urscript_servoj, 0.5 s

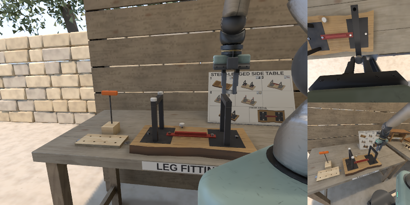R joints -14 13 -44 128 14 43 1, 377 -161 237, 1 1 -100, -65 -76 -1, 23. Torso joints 582. Camera -85 379 355, 86 -45 -22, -47 -88 -4
servoj([-0.2468, 0.2270, -0.7676, 2.2339, 0.2510, 0.7517, 0.0194])
rq_move(201)
set_torso([0.582])

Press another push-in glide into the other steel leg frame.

servoj([-0.2417, 0.2428, -0.7600, 2.2385, 0.2607, 0.7429, 0.0112])
rq_move(255)
